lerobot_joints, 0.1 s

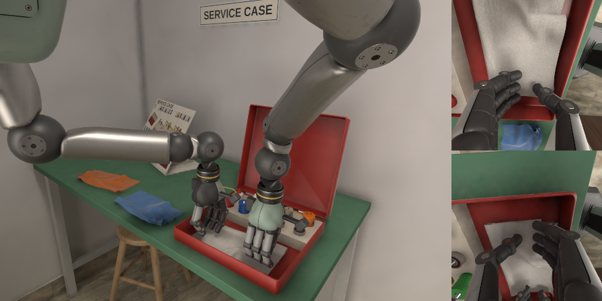R joints 69 15 -118 71 -53 -9 -40, 499 -110 37, 0 -1 -100, -99 -14 0, 17, tips 0 -17 145, 23 18 147, 0 18 146, -23 16 147. L joints 7 -2 -23 80 -5 -88 35, 467 66 38, -1 1 -100, -99 -13 1, 20, tips 0 19 145, 23 -17 146, 0 -18 146, -23 -17 146. Torso joints 924. Base. Camera 22 -434 481, 68 66 -31, 71 -71 2
{"right_j1.pos": 69.1, "right_j2.pos": 15.2, "right_j3.pos": -117.9, "right_j4.pos": 71.1, "right_j5.pos": -52.6, "right_j6.pos": -9.4, "right_j7.pos": -40.3, "right_grip.pos": 13, "right_thumb_x.pos": 0.0, "right_thumb_y.pos": -16.9, "right_thumb_z.pos": 144.9, "right_index_x.pos": 23.0, "right_index_y.pos": 18.0, "right_index_z.pos": 146.8, "right_middle_x.pos": 0.0, "right_middle_y.pos": 17.7, "right_middle_z.pos": 146.5, "right_ring_x.pos": -23.0, "right_ring_y.pos": 16.0, "right_ring_z.pos": 146.6, "left_j1.pos": 6.8, "left_j2.pos": -2.3, "left_j3.pos": -22.9, "left_j4.pos": 80.5, "left_j5.pos": -4.8, "left_j6.pos": -88.1, "left_j7.pos": 35.5, "left_grip.pos": 16, "left_thumb_x.pos": 0.0, "left_thumb_y.pos": 19.1, "left_thumb_z.pos": 145.1, "left_index_x.pos": 23.0, "left_index_y.pos": -17.0, "left_index_z.pos": 146.5, "left_middle_x.pos": 0.0, "left_middle_y.pos": -18.4, "left_middle_z.pos": 146.2, "left_ring_x.pos": -23.0, "left_ring_y.pos": -17.1, "left_ring_z.pos": 146.4, "t1.pos": 923.8, "forward.pos": 0.0, "left.pos": 0.0, "turn_left.pos": 0.0}

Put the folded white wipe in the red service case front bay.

{"right_j1.pos": 68.4, "right_j2.pos": 14.8, "right_j3.pos": -118.1, "right_j4.pos": 69.9, "right_j5.pos": -52.0, "right_j6.pos": -9.2, "right_j7.pos": -40.8, "right_grip.pos": 13, "right_thumb_x.pos": 0.0, "right_thumb_y.pos": -17.2, "right_thumb_z.pos": 144.9, "right_index_x.pos": 23.0, "right_index_y.pos": 15.7, "right_index_z.pos": 146.4, "right_middle_x.pos": 0.0, "right_middle_y.pos": 15.7, "right_middle_z.pos": 146.5, "right_ring_x.pos": -23.0, "right_ring_y.pos": 15.5, "right_ring_z.pos": 146.7, "left_j1.pos": 6.9, "left_j2.pos": -2.3, "left_j3.pos": -22.9, "left_j4.pos": 79.4, "left_j5.pos": -4.8, "left_j6.pos": -87.1, "left_j7.pos": 35.5, "left_grip.pos": 14, "left_thumb_x.pos": 0.0, "left_thumb_y.pos": 17.4, "left_thumb_z.pos": 144.5, "left_index_x.pos": 23.0, "left_index_y.pos": -16.0, "left_index_z.pos": 146.5, "left_middle_x.pos": 0.0, "left_middle_y.pos": -17.7, "left_middle_z.pos": 146.7, "left_ring_x.pos": -23.0, "left_ring_y.pos": -16.2, "left_ring_z.pos": 146.4, "t1.pos": 923.8, "forward.pos": 0.1, "left.pos": 0.3, "turn_left.pos": 0.0}
